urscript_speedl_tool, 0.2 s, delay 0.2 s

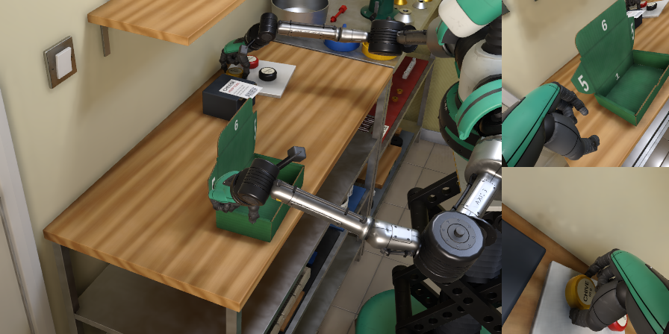R -29 993 1841, 2 99 17, -85 -7 53, 33, tips 15 13 124, 15 79 125, 6 44 67, -10 40 60, -21 40 54. L 3 871 1042, 16 96 23, 63 8 -77, 22, tips 15 -21 124, 15 -73 125, 7 -43 74, -10 -40 66, -22 -39 60. Base. Camera 1863, 1 59 81, 100 -2 0

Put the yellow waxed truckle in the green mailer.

speedl(in_tool([-0.013, -0.001, -0.123, 0.01, 0.02, -0.02]), a=5) # right
rq_move(208) # right
set_thumb([0.000, 0.000, 0.000]) # right
set_index([0.000, 0.000, 0.000]) # right
set_middle([0.000, 0.003, -0.007]) # right
set_ring([-0.002, 0.004, -0.007]) # right
set_little([-0.001, 0.003, -0.006]) # right
speedl(in_tool([0.000, 0.000, 0.000, 0.00, 0.00, 0.00]), a=5) # left
rq_move(198) # left
set_thumb([0.000, 0.000, 0.000]) # left
set_index([0.000, 0.000, 0.000]) # left
set_middle([0.000, 0.000, 0.000]) # left
set_ring([0.000, 0.000, 0.000]) # left
set_little([0.000, 0.000, 0.000]) # left
set_base([0.000, 0.000, 0.00])
